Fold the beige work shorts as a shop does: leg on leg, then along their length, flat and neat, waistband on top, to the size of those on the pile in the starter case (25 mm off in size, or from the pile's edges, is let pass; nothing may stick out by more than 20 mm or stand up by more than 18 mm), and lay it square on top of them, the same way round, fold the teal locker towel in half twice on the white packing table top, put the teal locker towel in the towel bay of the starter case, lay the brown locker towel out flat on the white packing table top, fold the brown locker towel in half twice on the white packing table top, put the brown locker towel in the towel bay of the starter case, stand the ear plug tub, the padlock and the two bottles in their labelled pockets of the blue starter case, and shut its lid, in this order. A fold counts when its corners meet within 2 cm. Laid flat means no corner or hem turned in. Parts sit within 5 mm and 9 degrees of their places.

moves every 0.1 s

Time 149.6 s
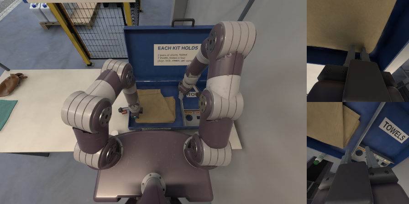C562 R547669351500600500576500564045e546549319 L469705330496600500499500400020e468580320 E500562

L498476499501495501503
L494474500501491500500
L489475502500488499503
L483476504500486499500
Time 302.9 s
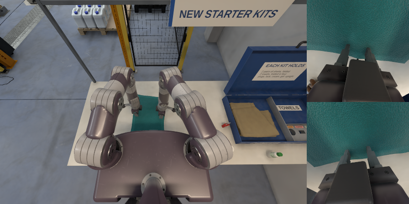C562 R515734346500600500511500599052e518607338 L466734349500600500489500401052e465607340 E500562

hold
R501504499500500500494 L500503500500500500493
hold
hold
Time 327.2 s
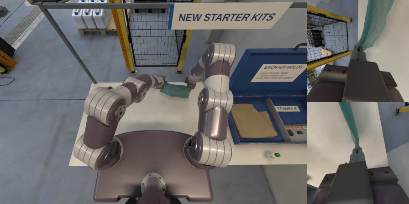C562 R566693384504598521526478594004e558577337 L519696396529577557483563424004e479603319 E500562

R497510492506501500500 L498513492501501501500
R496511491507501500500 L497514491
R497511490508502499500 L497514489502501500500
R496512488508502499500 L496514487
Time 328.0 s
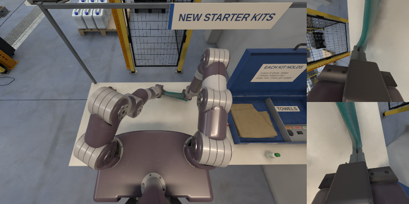C562 R563706374507590543529457586004e557584339 L516709386532575558480565427004e474617308 E500562

R493514483508501500500 L494514484503500500500e502501499
R493515482508501500500 L493515484e502501500
R493516481509501499500 L494515484502501499500e501503501
R493516481510500499500 L494515483502501499500e501504501
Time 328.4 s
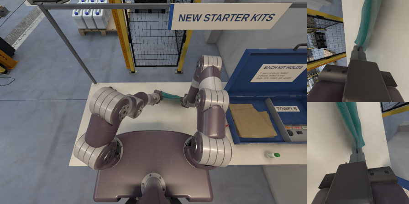C562 R560713367508584553530447579004e556594341 L513716380532573560480567429004e475618308 E500562

R493516480509500500500 L494515483502501499500e502504502
R493517480509500500500 L494515482503501498500e502505503
R493517481509500500500 L494514482e502507502
R493516481508501500500e495535493 L494514483502501499500e502508502
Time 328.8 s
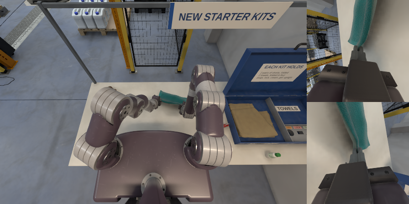C562 R557720359508577563530437572004e555607342 L511722372534571562481570431004e475618309 E500562

R493514480508501500500e496519493 L494513483503501498500e502508501
R493512480507500500500 L494511483503500498500
R493512481507499500500 L494510483503500498500
R493512481506499501500 L494509483
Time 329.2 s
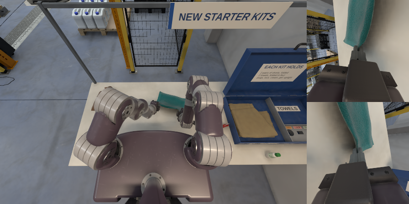C562 R554726350508570571530431566004e553621338 L508727365536567564482573434004e476622308 E500562

R493510481505500501500e499516494 L494508483502500498500e501506500
R494508482505500500500 L494508483502500498500
R494508483506500500500 L494507484503501498500
R494507483505499501500 L494506485503501498500
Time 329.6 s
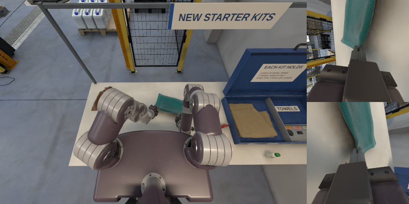C562 R552731343507565575530427561004e550632334 L506731358538565566484575436004e476626307 E500562

R494505484504499501500 L495504486502500498500
R495504486503500501500 L496504487502500498500
R495504487503500501500 L496503489e501505501
R496503489 L496503490502500498500e502504503
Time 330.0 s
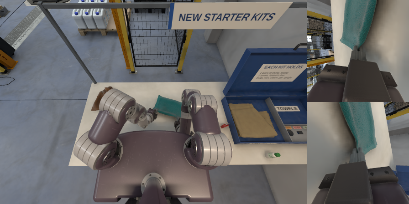C562 R549733337505562578531425558004e548639330 L504733353540562567486577438004e476628306 E500562

R497502492502499500500 L498502493
Re499508503
R500499499501500500500 L499499499
hold
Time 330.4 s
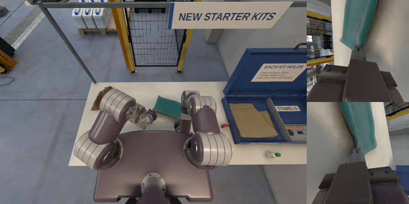C562 R549732336505561579531424557004e548641330 L504733352540561568486577438004e476629306 E500562

hold
hold
R499499499
B493502500
B480507500
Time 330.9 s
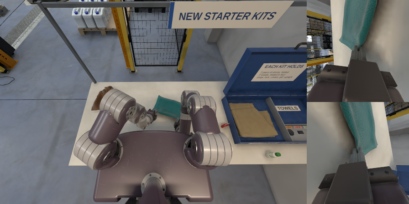C562 R549733335504562579531424558004e547641329 L503733351540562568486577438004e476629305 E500562

B466512500
B457515500
B454516500
B459515500
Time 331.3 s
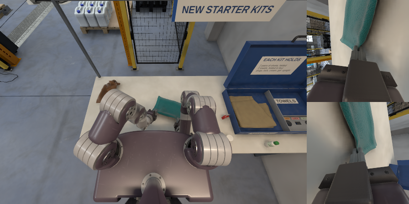C561 R549732336505561579531424557004e549641333 L504732353540561568486578438004e477629309 E500562

B470511500
B486505500
hold
hold
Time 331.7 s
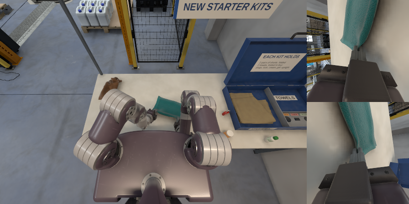C562 R549732337505561579531424557004e548641330 L504733353540561568487577438004e476629306 E500562

hold
hold
hold
hold
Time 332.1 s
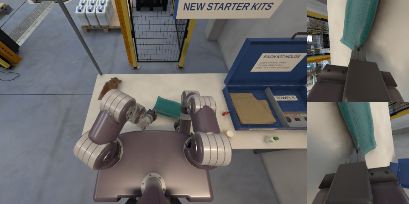C562 R549732336505561579531424557004e548641330 L504733352540561568486577438004e476629306 E500562

hold
R500496502498500500500 L500496501498500501500
R500491502496500500500 L500492500497500502500
R499488502495500500500e500491505 L499489500496500502500e505481508
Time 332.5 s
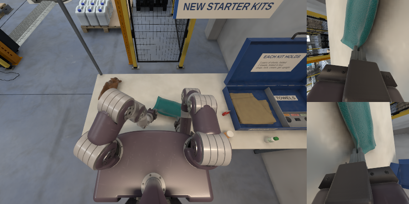C562 R549730337504565576531427561004e548638331 L503731352539565566485575435004e476626306 E500562

R499488501494499500500e499494506 L498488499495499503500e505478510
R499486501493499500500 L498486499494499503500
R499485502492499500500 L499486499493499503500
R498484502492499500500 L498485500492499504500
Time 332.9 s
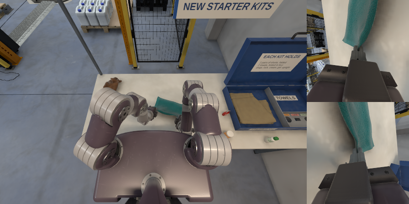C562 R549724338503572569530434568004e548628337 L503725352535572560483568428004e478616309 E500562

R498484502491499500500 L497484500492499504500
R498483501490499499500 L497483500491499504500
R497482500490499499500 L497483499491499505500
R496482499490498500500 L496482498490498505500
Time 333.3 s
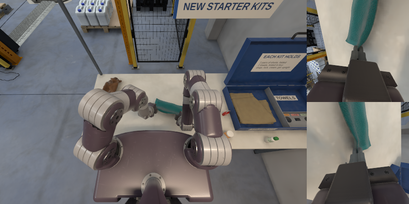C562 R548717338503581558528444578004e547613340 L502718352529581551480557420004e478604310 E500562

R496482499489498500500 L495481497490498505500
R495481499489498500500e497456497 L494481497490498505500e499485500
R493481499489497500500 L493481496490498505500
R492481498488497500500 L491480493489498505500
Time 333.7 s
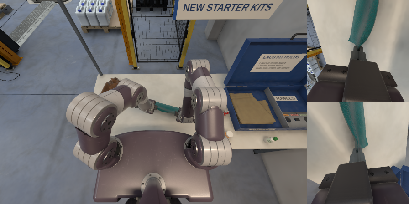C562 R545710338501590544525457587004e545597339 L499711351521590539479543412004e477594310 E500562

R492481497488497500500 L489481492489497505500
R491481498488497500500 L489482493489497505500
R490482498488497500500 L490482492490497505500
R490482497489497500500 L489482491490497505500
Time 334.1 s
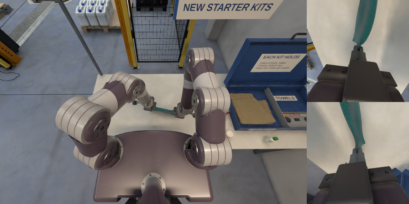C562 R542702337500596528522472594004e541581336 L495703348513596526480528406004e475584309 E500562

R490483497489496500500 L489483490490496505500
R490484496489496500500 L489485489490496505500
R490485495489496499500 L488485489490496505500
R489486495490496499500 L488486488490496504500
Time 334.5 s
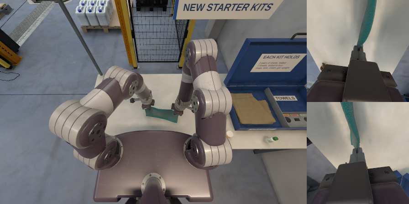C562 R537695336499599513516487598004e538570332 L490696343506599512484513402004e473577309 E500562

R488486494490496499500 L488487487491496504500
R489487493491496499500 L488487486491496504500
R489488492491497499500 L488488485491496504500
R489489492492497499500 L488490485492497503500
